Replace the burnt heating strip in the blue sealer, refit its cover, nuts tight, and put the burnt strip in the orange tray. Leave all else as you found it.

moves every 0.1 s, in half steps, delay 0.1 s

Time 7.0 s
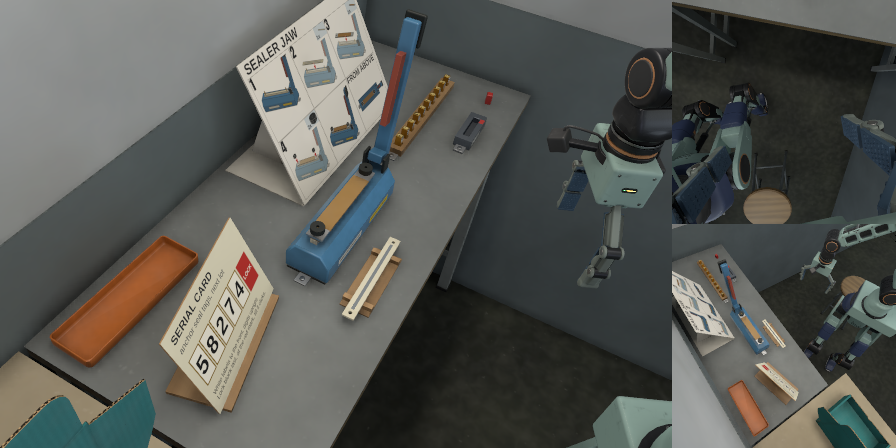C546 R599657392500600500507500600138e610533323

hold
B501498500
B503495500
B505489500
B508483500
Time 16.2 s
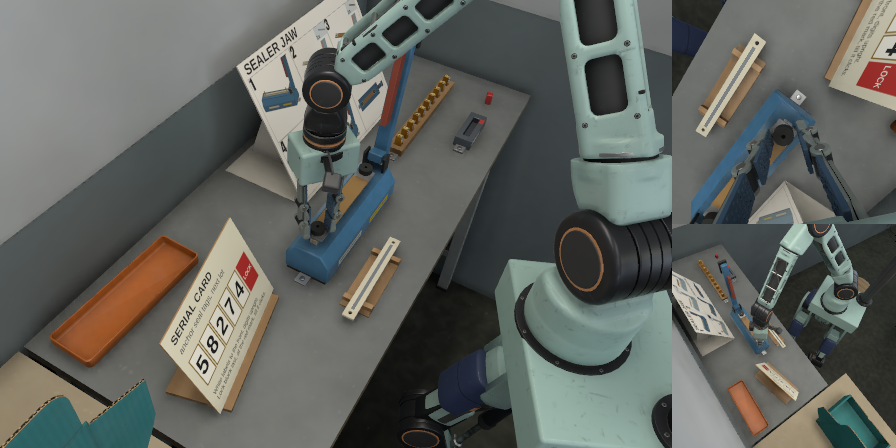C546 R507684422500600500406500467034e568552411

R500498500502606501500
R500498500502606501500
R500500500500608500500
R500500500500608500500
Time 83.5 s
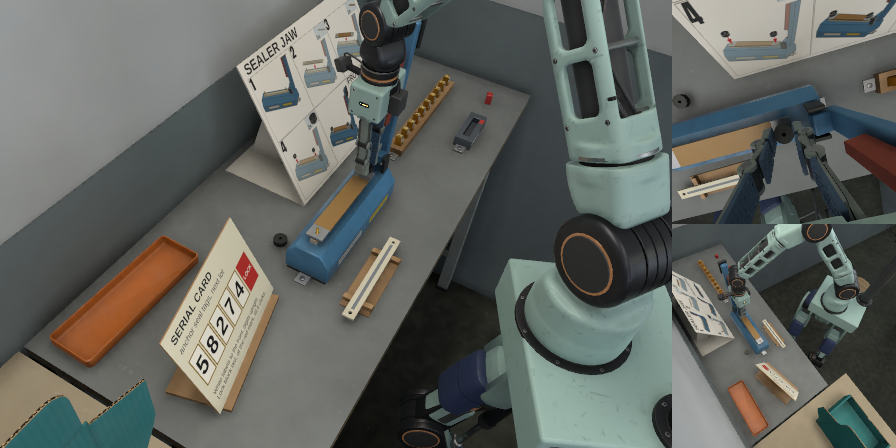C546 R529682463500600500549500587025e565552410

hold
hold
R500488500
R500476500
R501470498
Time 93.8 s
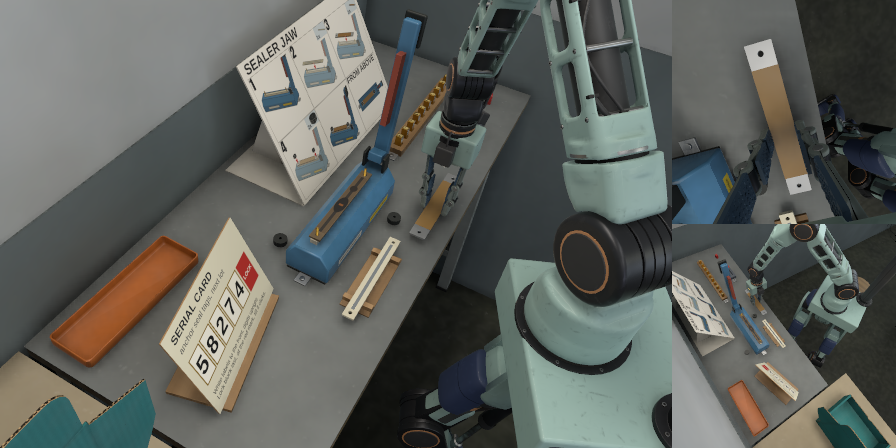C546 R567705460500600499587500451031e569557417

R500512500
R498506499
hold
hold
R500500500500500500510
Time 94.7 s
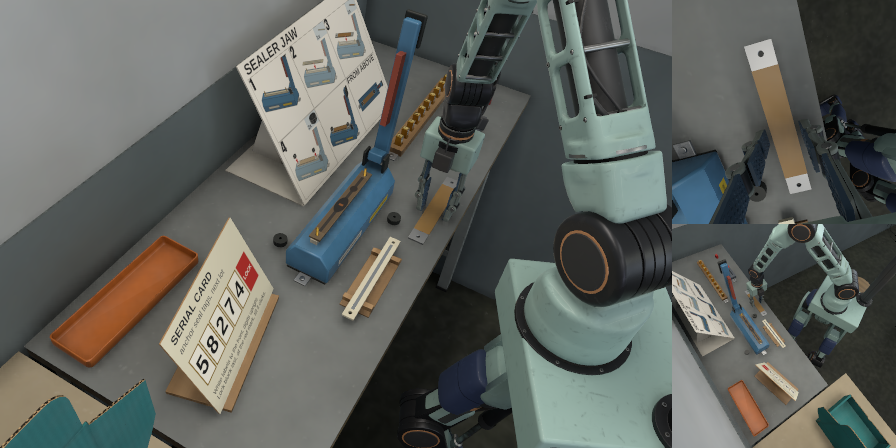C546 R567706460500600500587500451044e568559419

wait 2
R500480500
R500454500
R500426500
R497412498500500500490
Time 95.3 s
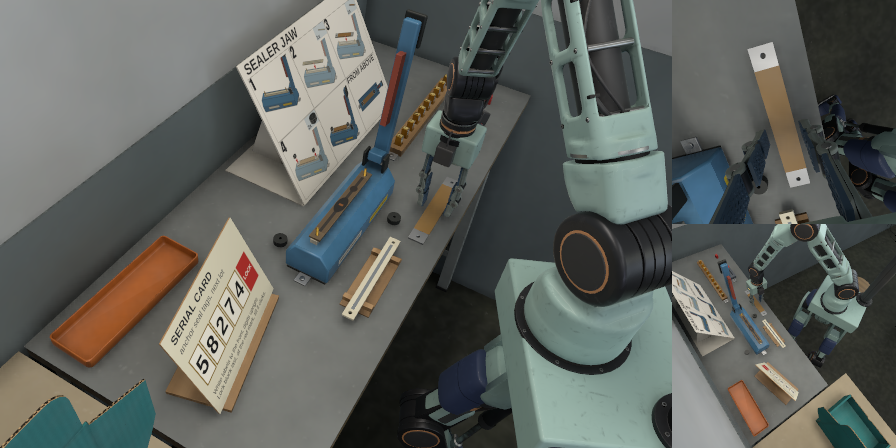C546 R567702460500600500587500451044e569556416

R482422492
R461442484
R432464477
R410480468
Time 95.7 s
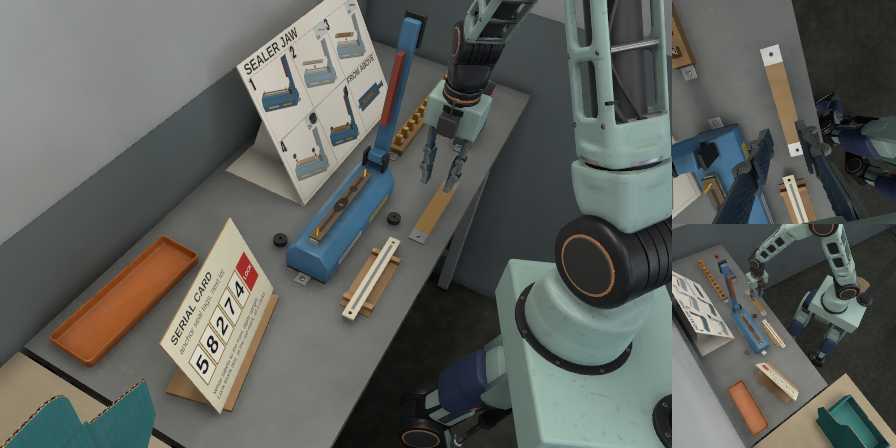C546 R563685458500600501587501451034e569546403

R398484464
R397484463
R399484462
R401486463e472500477
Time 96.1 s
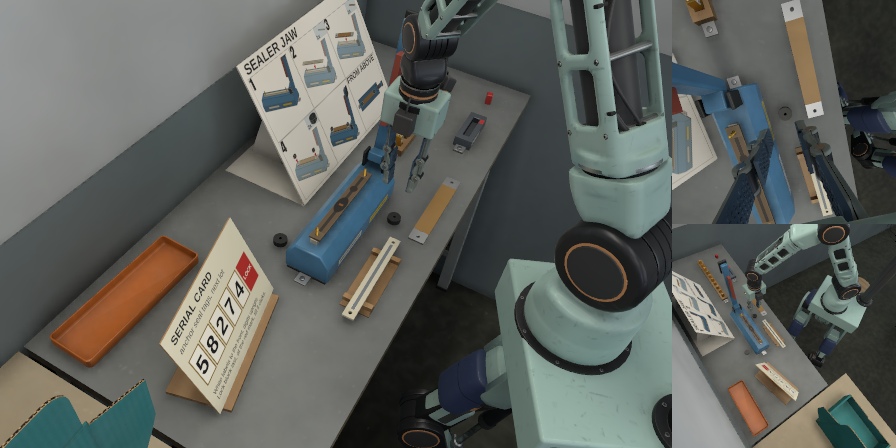C546 R542681450500600500587500451034e561545395

R406488466
R412492468
R440508477
R469522489
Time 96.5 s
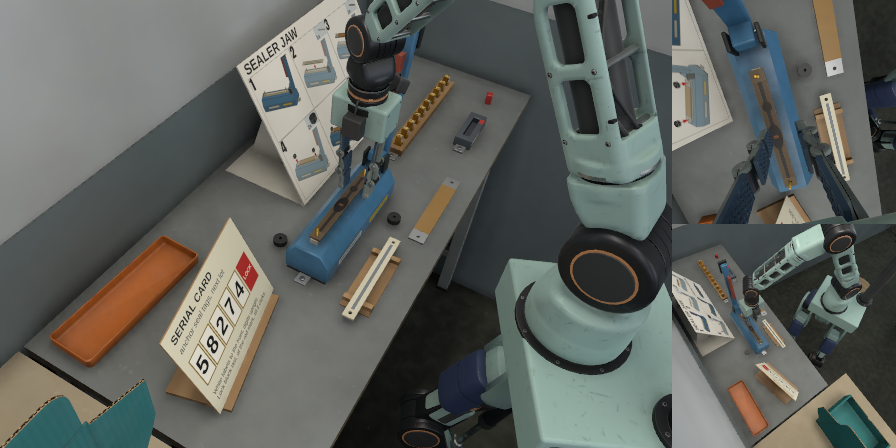C546 R521678442500600500587500451034e554545390

R489518498
R498506499
hold
hold
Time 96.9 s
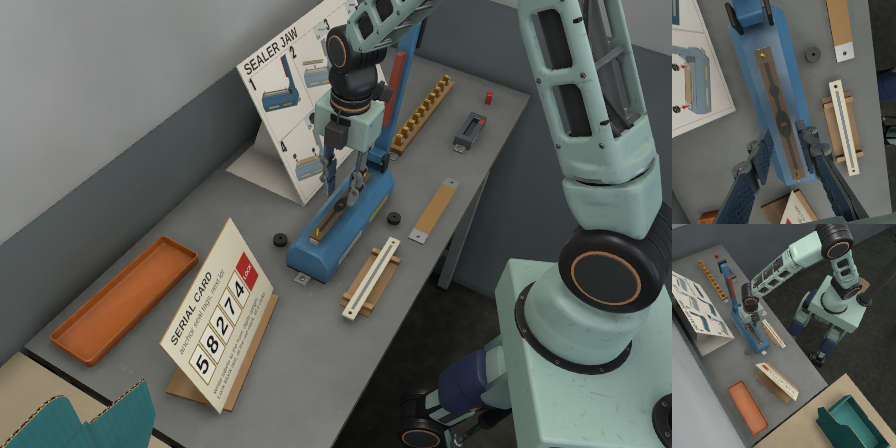C546 R517681441500600500587500451034e551547391

R499514502
R499528502
R500532500
R500526500
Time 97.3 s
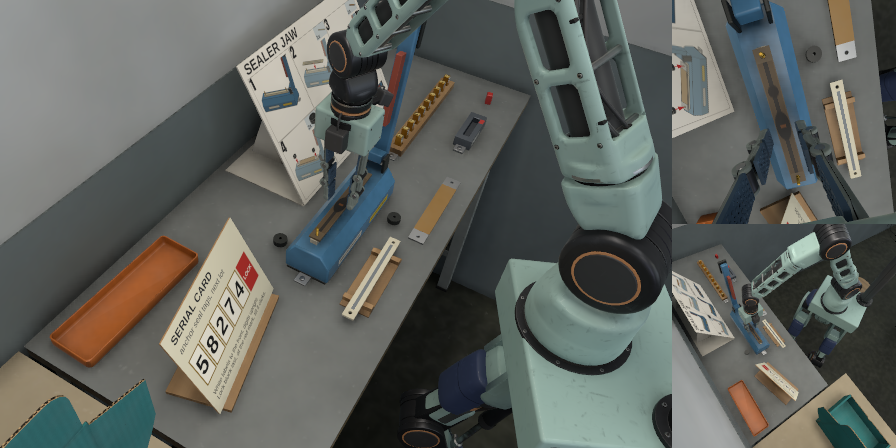C546 R517684441500600500587500451034e550549392

R502514501
hold
hold
R500500500500500500480
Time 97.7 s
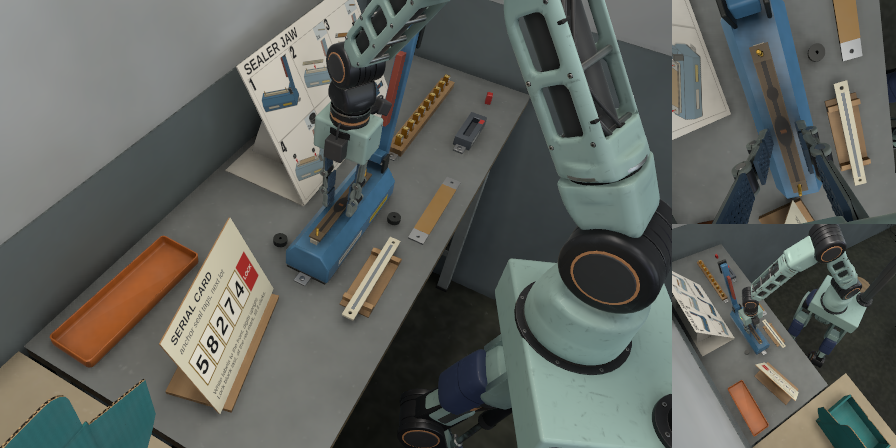C546 R517688441500600500587500451034e548550394

R500500500
hold
hold
hold
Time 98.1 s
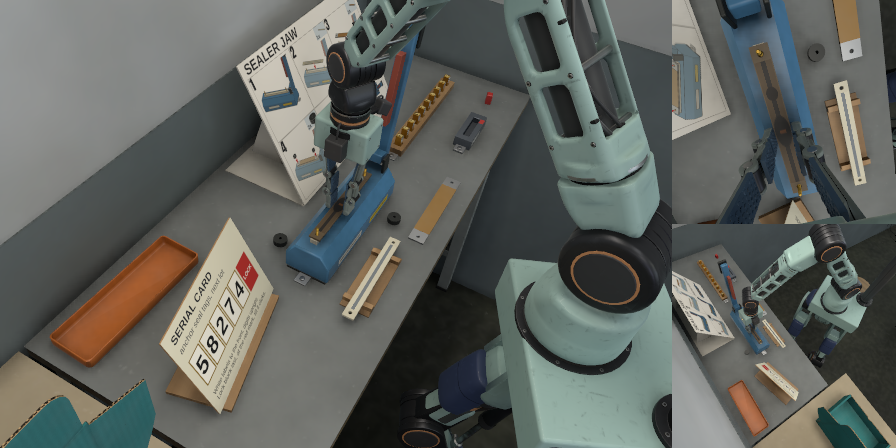C546 R517688441500600500587500451022e548550394

hold
hold
R500500500500500500490
hold
hold
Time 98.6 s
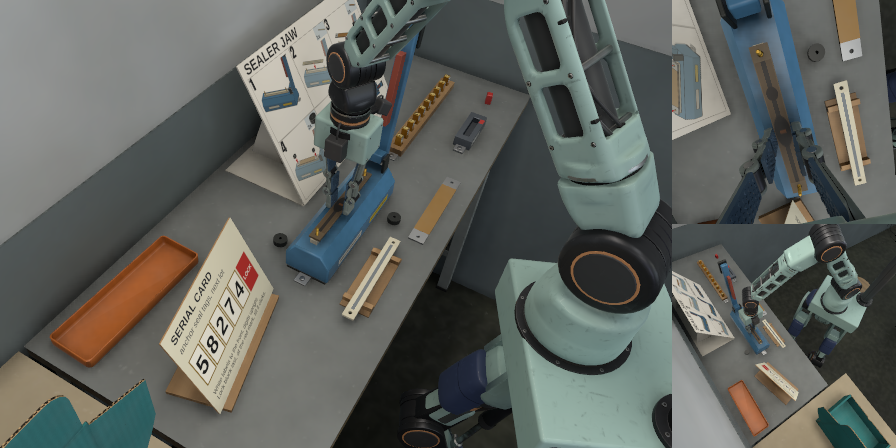C546 R517688441500600500587500451021e548550394

hold
hold
R500488500
R500478500
R500470500
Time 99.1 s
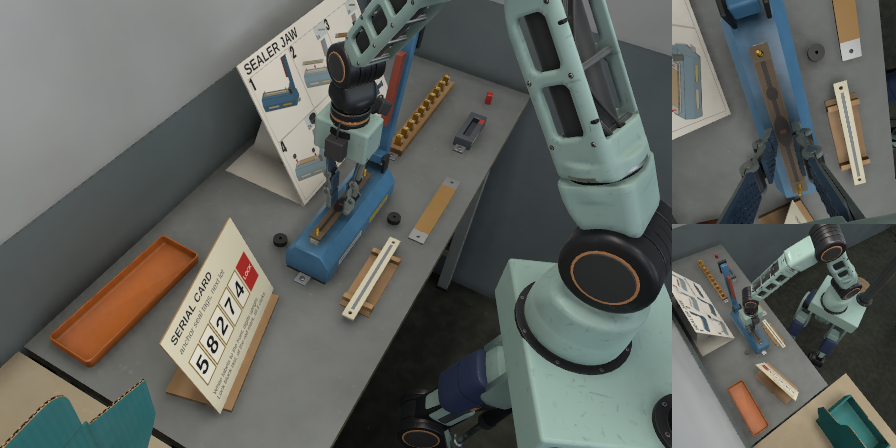C546 R517687441500600500587500451021e549550394

R498466496
R495462476
R493466452
R488478426
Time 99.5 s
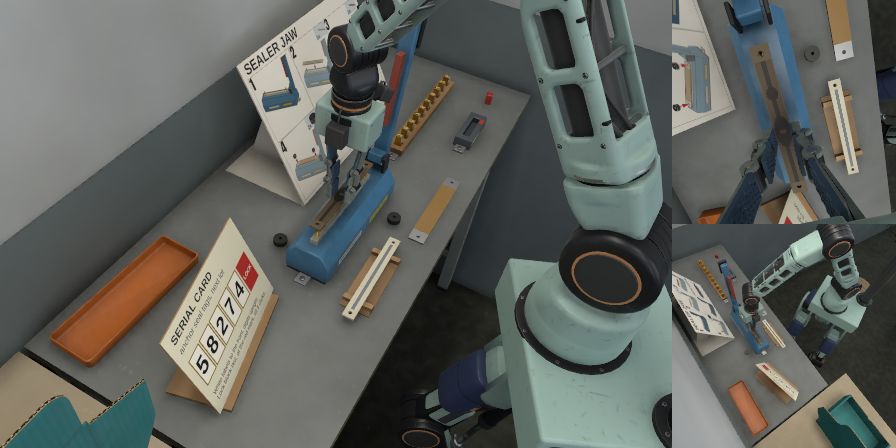C546 R517680439500600500587500451021e552546389

R483494409
R481504401
R482508399
R484514400
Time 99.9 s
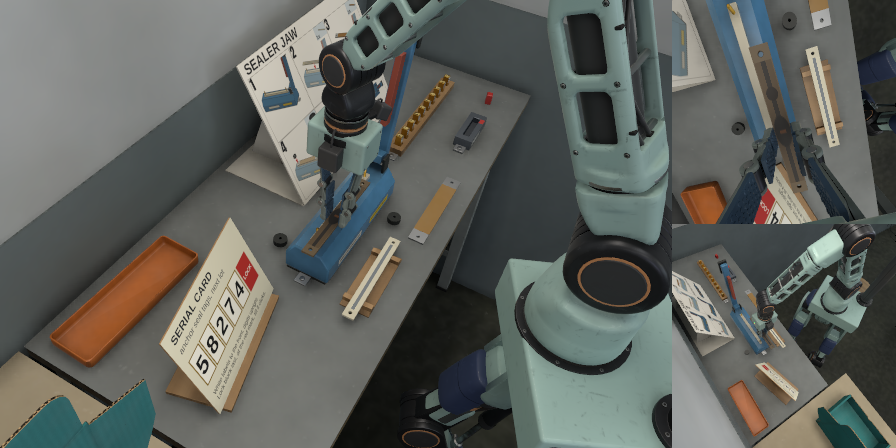C546 R514677420500600500587500451021e555541378

R484522403
R483526402
R483526402
R484528403
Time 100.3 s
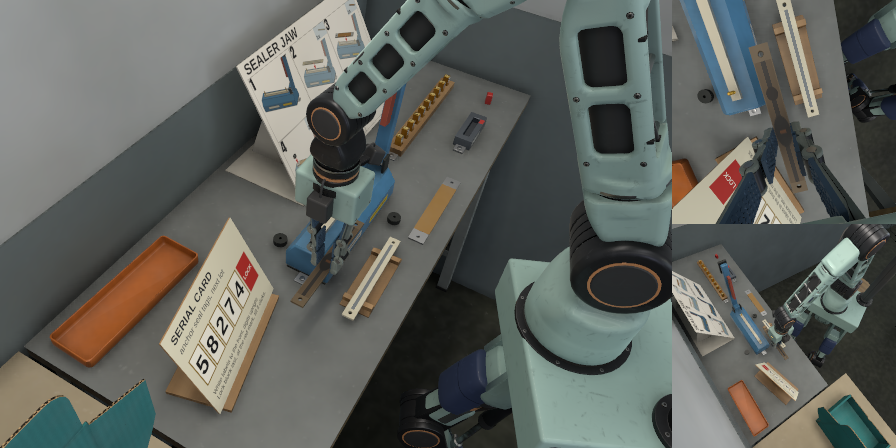C546 R511682398500600500587500451021e554540370

R485528406499500502500
R482528404
R483528405e474512469
R485536410e467518469
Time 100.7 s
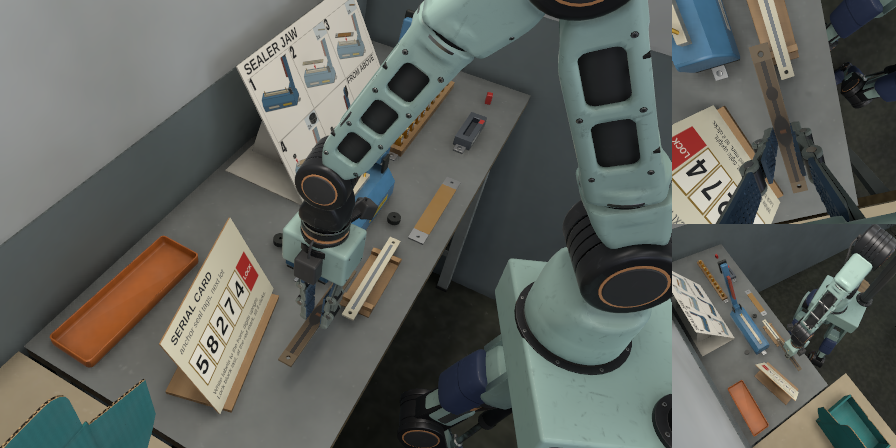C546 R508688377500600501587500451021e549542362

R487548423e457526470
R490560450
R495562481
R500546500
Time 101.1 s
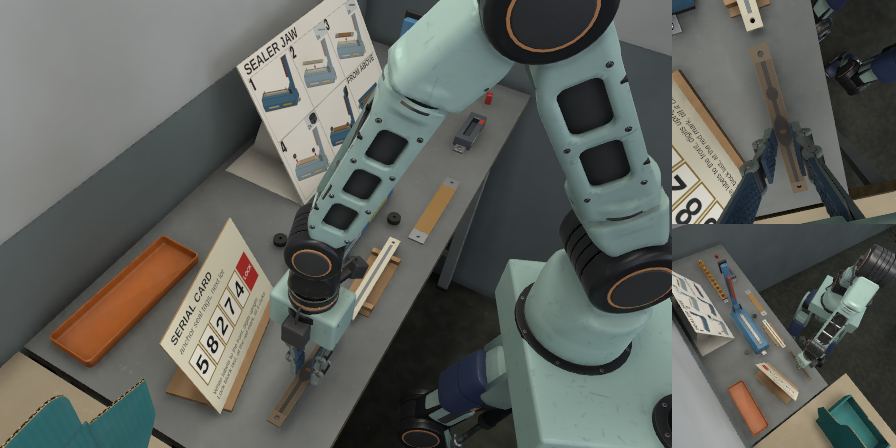C546 R505699360500600501587500451021e539548355

R502530501
R500518500
R499512502
hold
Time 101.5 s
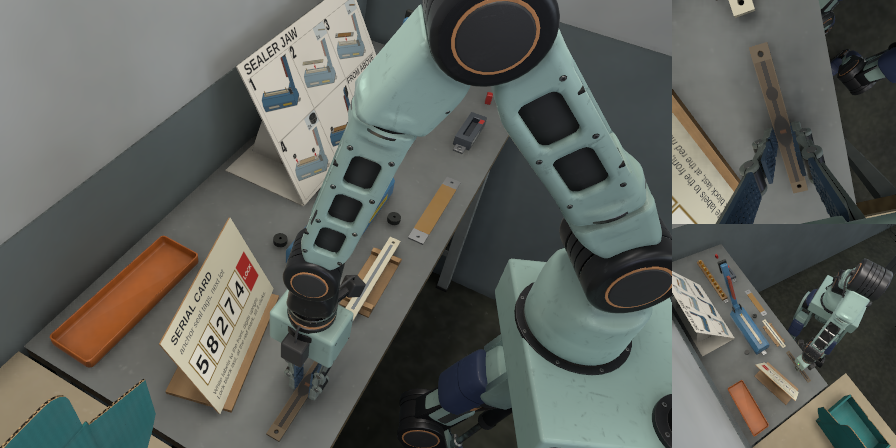C546 R505706360500600500587500451021e533553356

R500502500
hold
hold
R501500498500500500510
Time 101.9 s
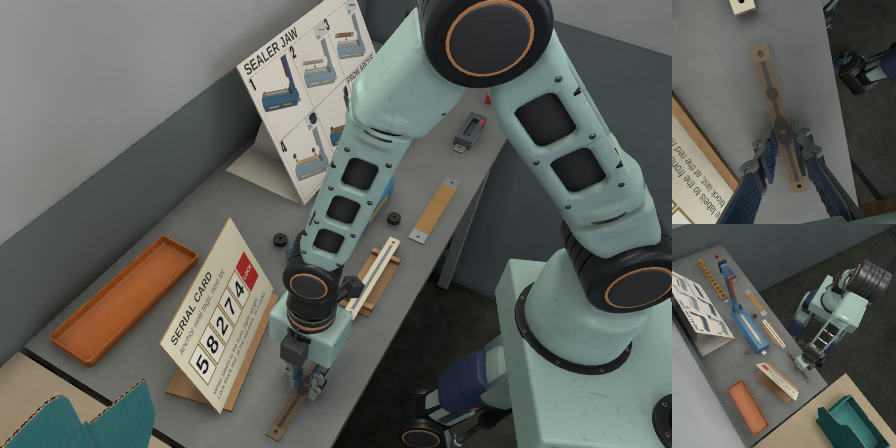C546 R505707360500600500587500451021e532553356

R501498498500500500513
hold
hold
hold
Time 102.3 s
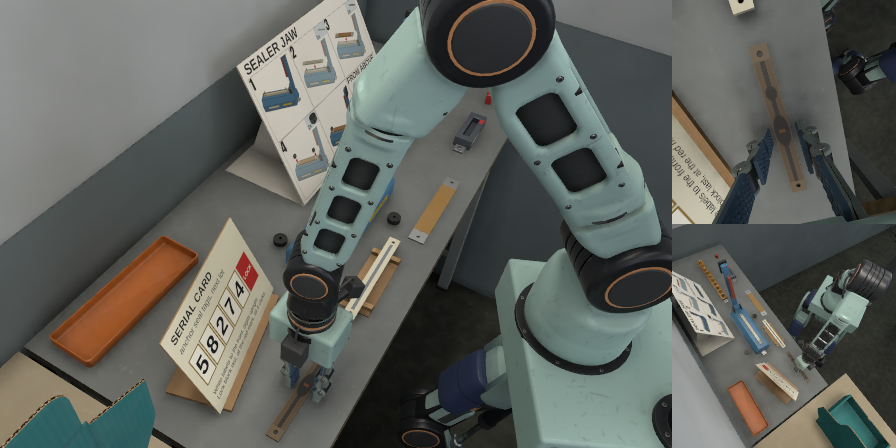C546 R505707360500600500587500451034e532553356

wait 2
R500480500
R501458503
R508440514
R517434531
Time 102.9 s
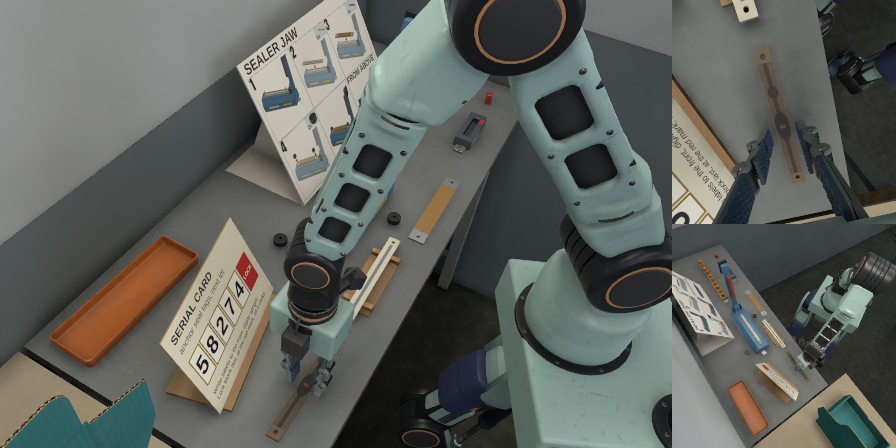C546 R506700360500600500587500451034e536550356

R530454556
R543486578501498498500
R549500591
R551502592
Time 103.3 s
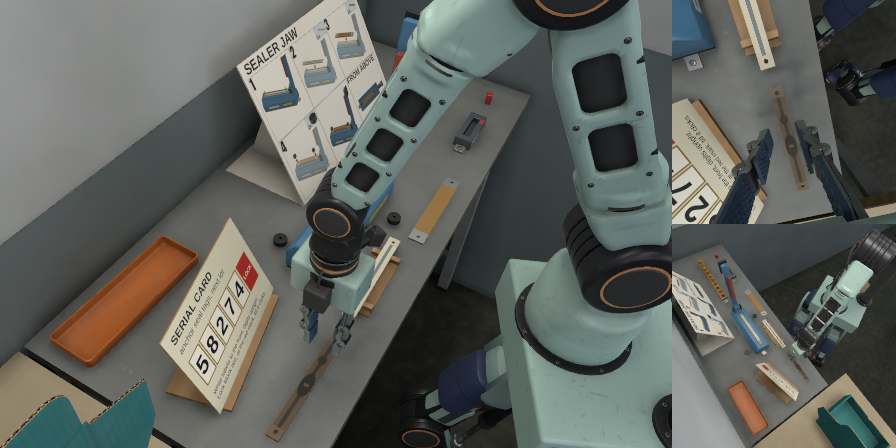C546 R513693374500600500588500452034e547543361

R551500592500498500500
R549502591
R548504585501498498500
R542508575
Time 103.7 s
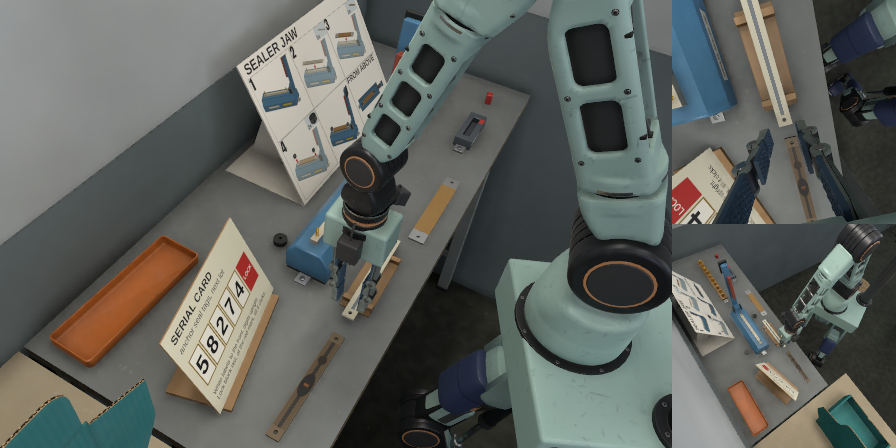C546 R523693395499600499588500453034e552542374

R527518548
R512526523
R502520508
hold
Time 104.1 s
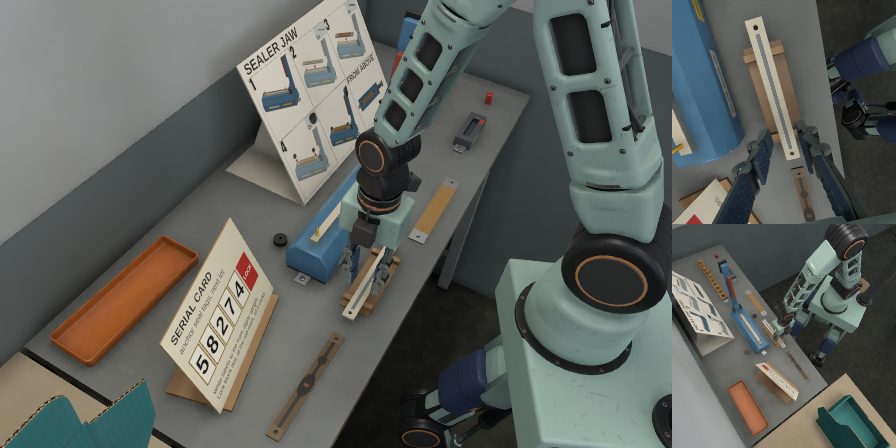C546 R528697404500600499589500454034e552544383

hold
hold
R510498515
R519498532
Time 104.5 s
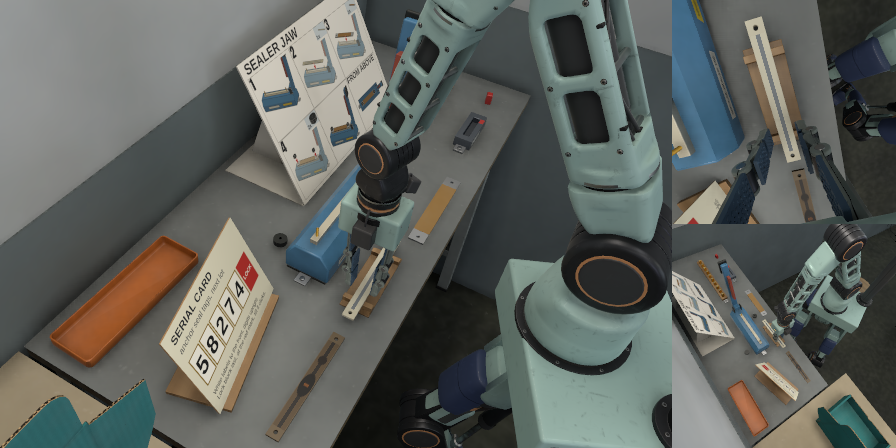C546 R528697404500600500589500454034e551545383

R521498535
R518498529
R512500516
hold
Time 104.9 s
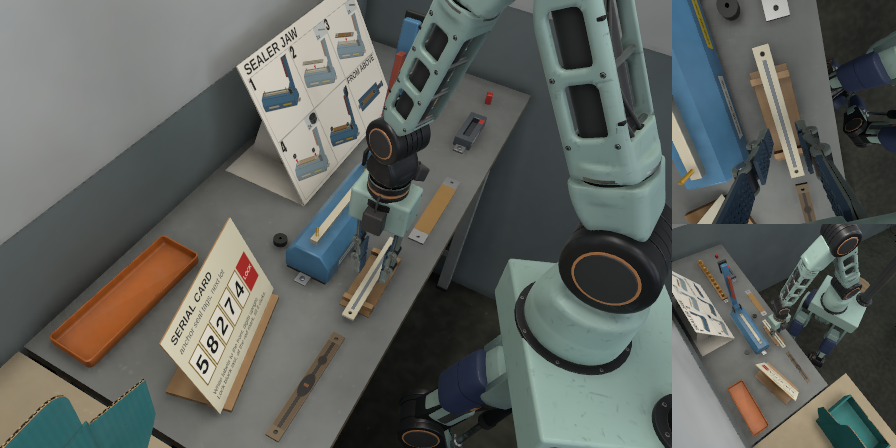C546 R532697411500600500589500453034e553545387

R500500500
hold
R500502500
R500514500
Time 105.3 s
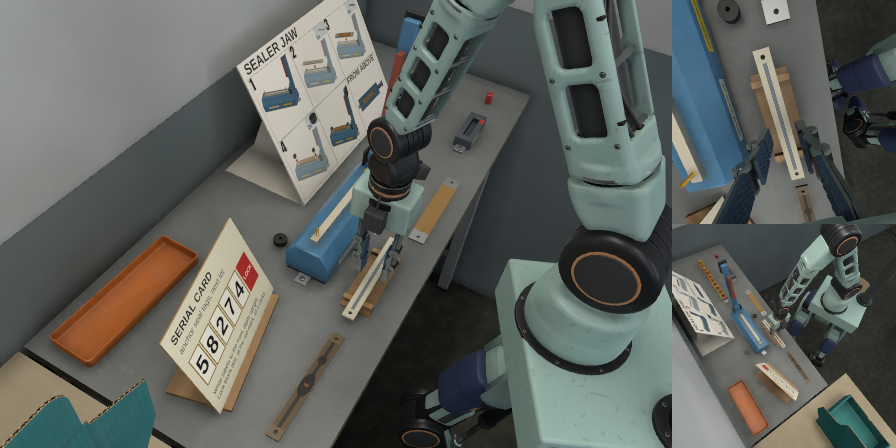C546 R532697412500600500589500453034e554545388

R497528501
R497530501
R500526500
R500514500
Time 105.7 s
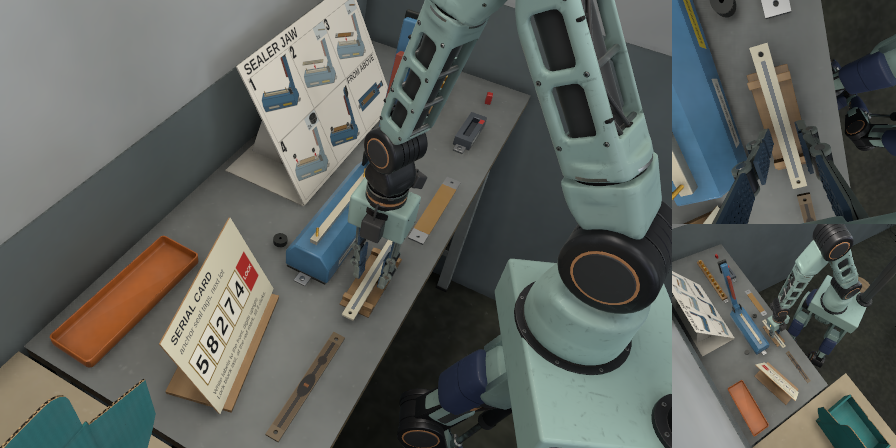C546 R532702412500600500589500453034e550548391

R500504500
hold
R500500500500500500480
hold
hold
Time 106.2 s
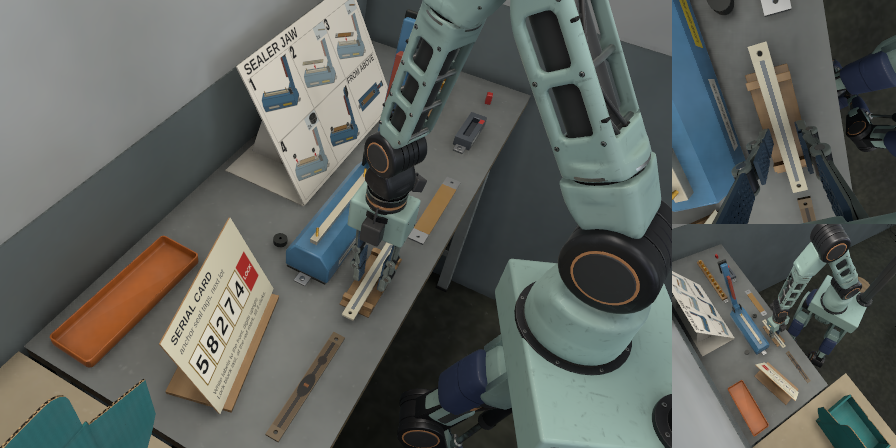C546 R532703412500600500588500453032e549549392

hold
hold
hold
R500500500500500500490
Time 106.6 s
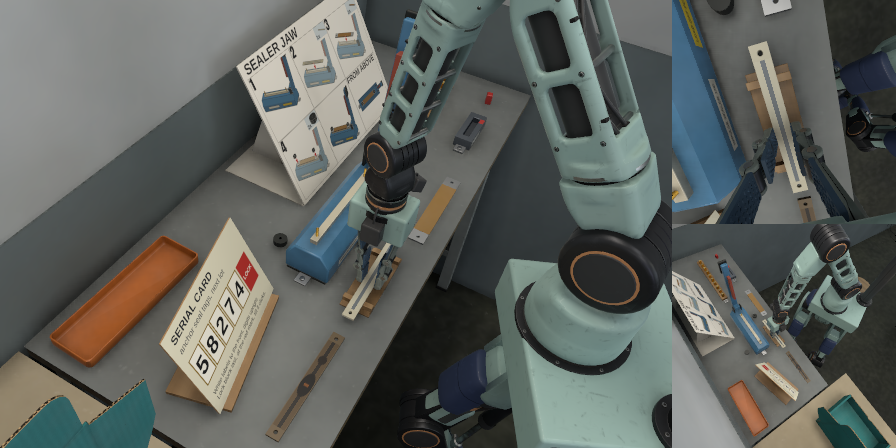C546 R532703412500600500588500453021e549549392

hold
hold
hold
hold
R500480500
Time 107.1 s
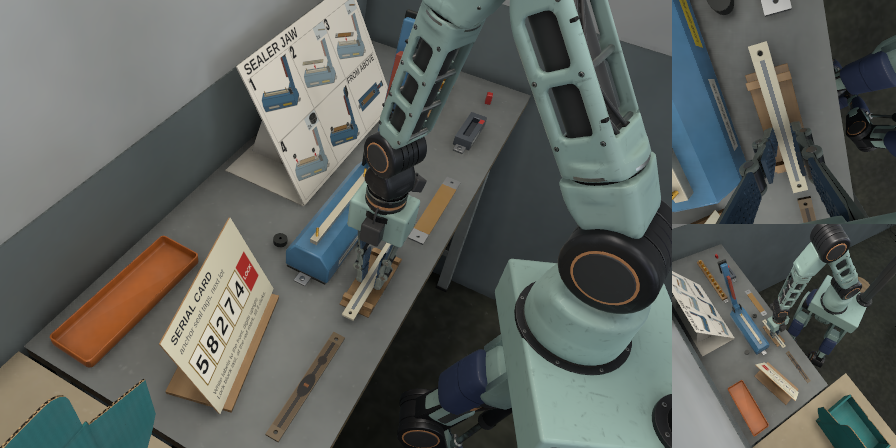C546 R532703412500600500588500453021e549549392

R499456502e536470474
R500430504e552458458
R496416511500500500500
R482422536
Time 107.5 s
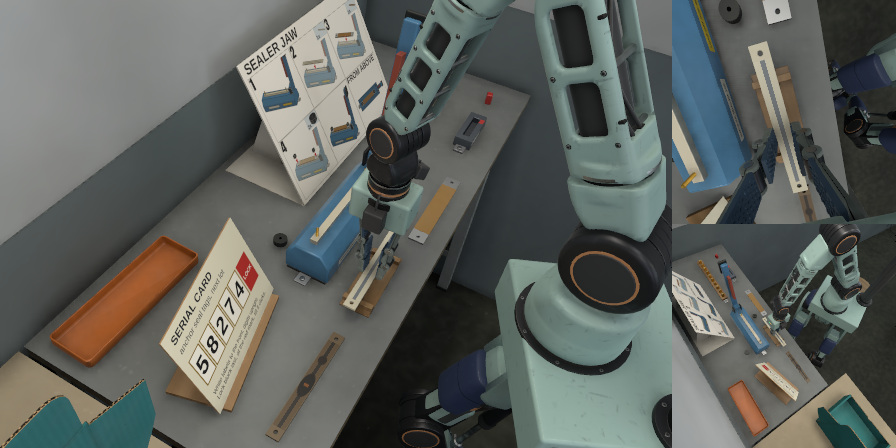C546 R532694412500600500589500453021e556544387

R470438564
R459454583498502499500
R458466589500504500500
R459484587
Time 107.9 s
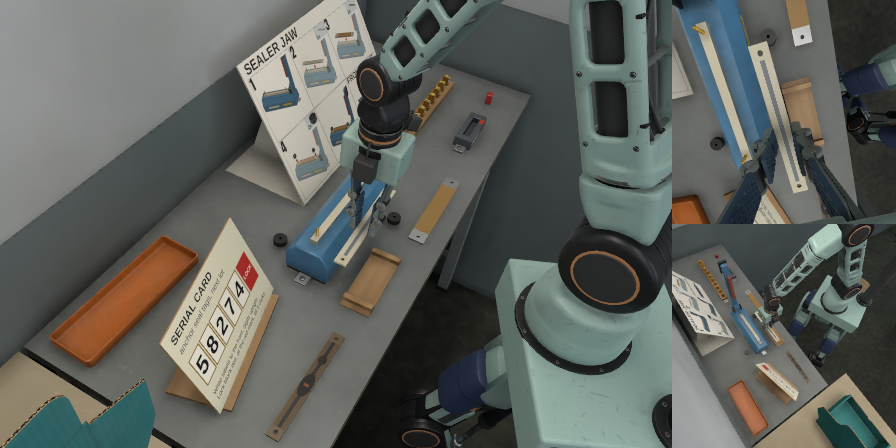C546 R526680424500600500588500453021e561540384

R461498579
R475516550
R489526523502502501500
R496520507
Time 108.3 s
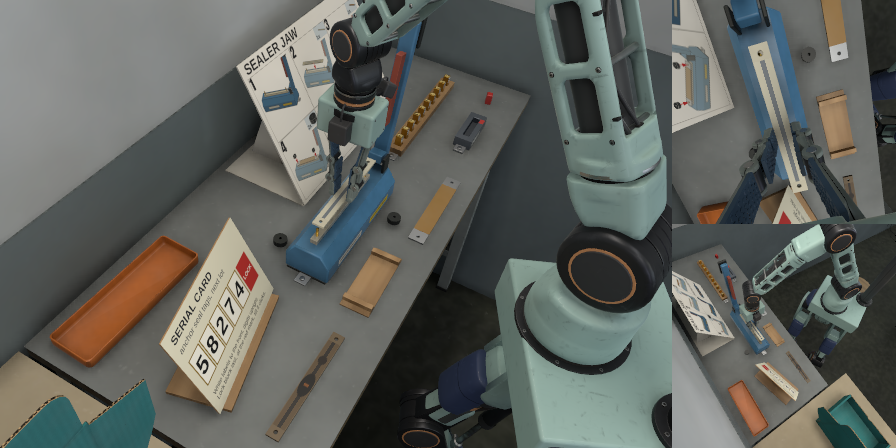C546 R518679440500600499588499452021e555546392

hold
hold
hold
hold
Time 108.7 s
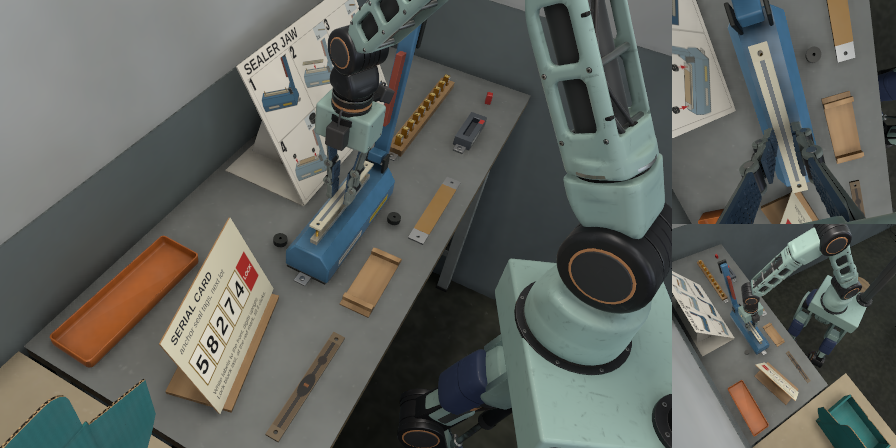C546 R517682441500600500587500451021e554547393

R501502498
R499504497
R499506497
R500508500
R500510500
